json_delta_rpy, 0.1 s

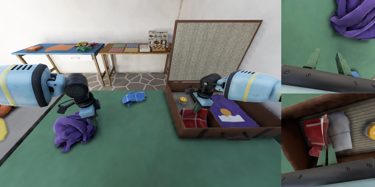R 537 -342 909, -8 1 -100, 100 1 -8, 3. L 437 225 970, 0 0 -100, 94 35 0, 45. Base. Head 0 41. Camera 169 0 1377, 75 0 -66, 0 -100 0

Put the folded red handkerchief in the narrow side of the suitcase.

{"right": {"position": {"x": 5.0, "y": 0.0, "z": -6.1}, "rotation": {"roll": 0.0, "pitch": 0.8, "yaw": 0.0}, "grip": 0.00}}
